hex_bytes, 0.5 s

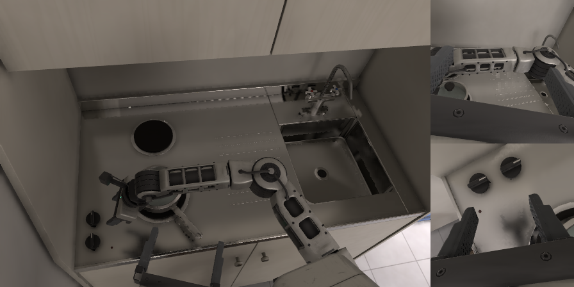R -208 899 370, -53 85 2, 4 0 100, 62. L 0 594 188, 19 10 98, 98 0 -19, 110. Camera 1039, 7 82 56, 100 -9 0

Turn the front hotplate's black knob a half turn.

88F5DDB8E96A80D5AA6F9800800800800800800000
